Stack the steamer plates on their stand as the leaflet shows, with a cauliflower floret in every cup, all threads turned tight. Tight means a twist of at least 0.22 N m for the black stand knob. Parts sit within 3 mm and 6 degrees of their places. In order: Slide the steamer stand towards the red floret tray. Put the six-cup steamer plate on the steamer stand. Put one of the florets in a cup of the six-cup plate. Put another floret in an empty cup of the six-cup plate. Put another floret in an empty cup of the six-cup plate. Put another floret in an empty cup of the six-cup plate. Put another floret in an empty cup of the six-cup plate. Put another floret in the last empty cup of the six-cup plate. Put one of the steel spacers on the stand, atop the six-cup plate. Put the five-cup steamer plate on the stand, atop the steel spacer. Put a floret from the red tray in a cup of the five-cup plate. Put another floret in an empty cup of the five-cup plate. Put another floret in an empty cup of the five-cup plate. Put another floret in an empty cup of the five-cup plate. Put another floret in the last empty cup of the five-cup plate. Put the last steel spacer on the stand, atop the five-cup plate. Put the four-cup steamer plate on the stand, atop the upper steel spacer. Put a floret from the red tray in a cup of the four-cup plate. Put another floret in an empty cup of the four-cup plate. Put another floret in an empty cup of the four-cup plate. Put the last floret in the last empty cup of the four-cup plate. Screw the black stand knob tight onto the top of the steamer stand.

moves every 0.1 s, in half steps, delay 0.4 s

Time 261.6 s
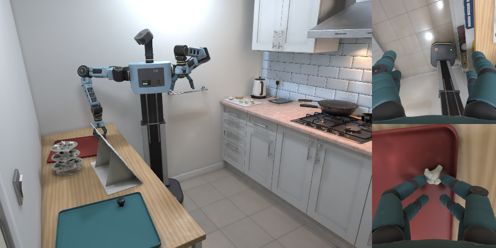C519 R330680711500600500597500523021t518481631i519519631m481517631r481483631e308559743 L494574641500600500402500480112t519566631i519434631m481434631r481566631e531531707

R501478503e503482507
R499454502t500506498e506460509
R484420492500488500500
R465392477500472500500
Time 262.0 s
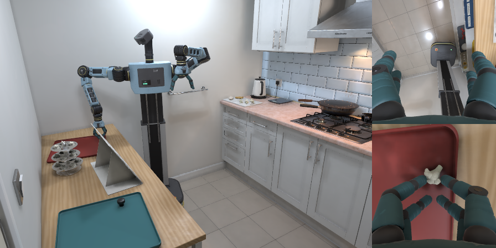C519 R330680711500600500597500523019t518482631i519517631m481511629r481490629e308560743 L494574641500600500402500480112t519566631i519434631m481434631r481566631e531532707

R441376458500454500500
R421370445500438500500e534404525
R408370436500428500500e534424525
R402372430498422499500e529448532
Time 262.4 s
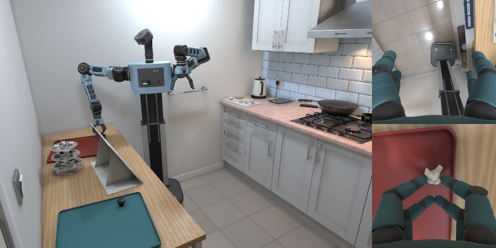C519 R328673711500600500597500525018t518483631i519517631m481508628r481493628e308555745 L494574641500600500402500480112t519566631i519434631m481434631r481566631e531531707

R399372428498420499500e522472529
R401372429498420499500e512490522
R404376431498424499500e503504514
R410382437498428499500
